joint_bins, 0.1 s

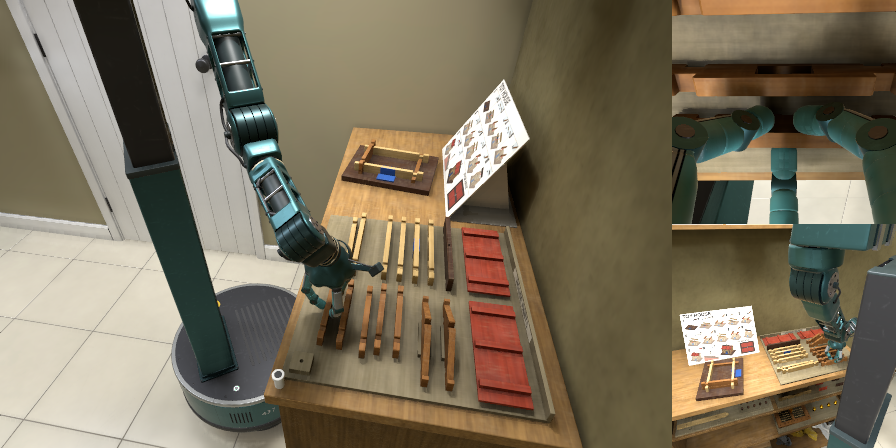R joints 89 37 42 36 -97 64, 151 -456 40, 0 0 -100, -90 -43 0, 16, tips 0 -17 152, 14 8 152, -14 8 151. Torso joints 769. Base. Camera -66 -976 704, 32 72 -62, 91 -41 0

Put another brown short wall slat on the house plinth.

128 126 138 129 121 133 3 128 128 128 128 128 128 128 128 128 128 128 128 128
